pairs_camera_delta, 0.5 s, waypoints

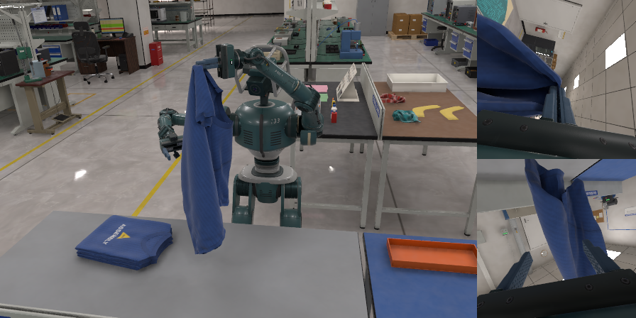R -243 -18 1697, 41 48 -77, 91 -21 36, 88. L -129 -314 1363, -87 24 -43, -4 -91 -41, 2. Base. Camera 1875, -4 -91 -41

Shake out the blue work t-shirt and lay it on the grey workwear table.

R: position x=+0 y=+0 z=+0 rotation rx=-0.1 ry=+0.6 rz=-0.1 grip=+1 | L: position x=+0 y=+1 z=-1 rotation rx=-0.1 ry=+0.0 rz=+0.0 grip=-2 | base forward=-1 left=+0 turn_left=+0.0
